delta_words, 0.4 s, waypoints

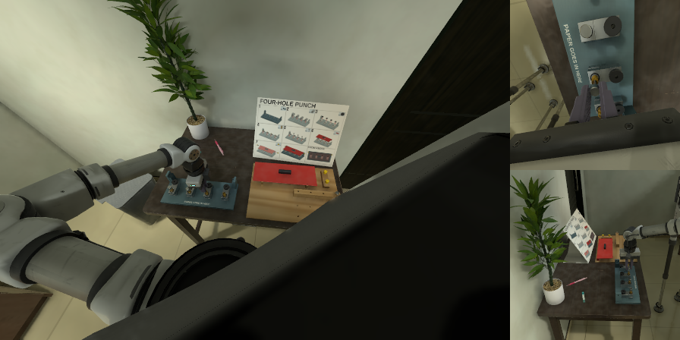R -212 607 368, 0 100 0, 4 0 100, 15. Camera 704, 0 80 60, 100 0 0

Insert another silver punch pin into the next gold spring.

R down 11 close 6
